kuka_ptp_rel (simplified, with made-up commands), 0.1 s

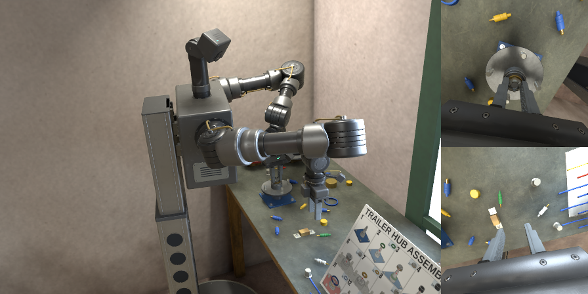R joints 106 35 -117 136 -68 -4 1, 381 -240 141, 0 0 -100, 10 -99 0, 39. L joints 98 5 -115 134 -67 -10 -40, 325 91 99, 0 0 -100, -96 -26 0, 23. Torso joints 745. Base. Camera -2 -1384 971, 7 90 -43, 99 -11 -9

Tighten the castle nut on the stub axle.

R: PTP_REL {A1 -0.01, A2 0.04, A3 -0.01, A4 -0.03, A5 0.01, A6 0.00, A7 -0.07}
L: GRIP(14.3)
